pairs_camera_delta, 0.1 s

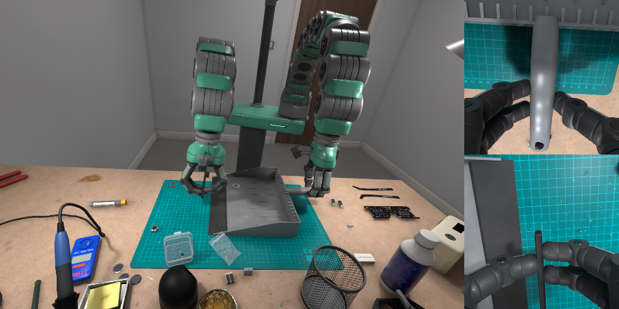R -80 103 564, -14 92 37, -99 -12 -10, 1, tips 0 -10 129, 12 7 130, -12 7 130. L 224 98 604, -8 88 48, -4 -48 88, 16, tips 0 17 145, 12 -16 146, -12 -16 146. Camera 1214, 7 -88 -48

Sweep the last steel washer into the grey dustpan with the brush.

R: position x=-52 y=+1 z=-5 rotation rx=-0.1 ry=+0.4 rz=+0.3 grip=-1 thumb thumb_x=+0 thumb_y=+15 thumb_z=-11 index index_x=+0 index_y=-13 index_z=-9 middle middle_x=+0 middle_y=-13 middle_z=-8 | L: position x=+0 y=+0 z=+0 rotation rx=+0.1 ry=+0.0 rz=+0.0 grip=-15 thumb thumb_x=+0 thumb_y=-27 thumb_z=-15 index index_x=+0 index_y=+23 index_z=-11 middle middle_x=+0 middle_y=+23 middle_z=-11
